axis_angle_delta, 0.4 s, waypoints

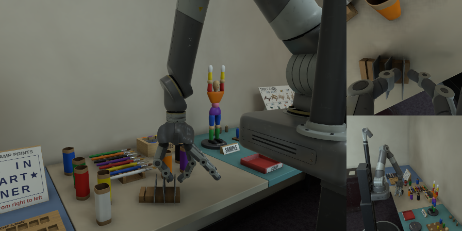R 321 255 66, 0 0 -100, -46 -89 0, 11, tips 0 -18 175, 30 123 159, 0 16 178, -30 125 157. Base. Camera -312 592 403, 87 -45 -20, -46 -89 0

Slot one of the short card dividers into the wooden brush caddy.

position: 0.0 0.0 0.0; rotation: 0.92 -0.16 0.35 0.1; gripper: 0.2; thumb: 0.0 0.4 0.0; index: 0.0 0.2 -0.2; middle: 0.0 -0.5 0.0; ring: 0.0 0.0 0.0
base: 0.0 0.0 0.0
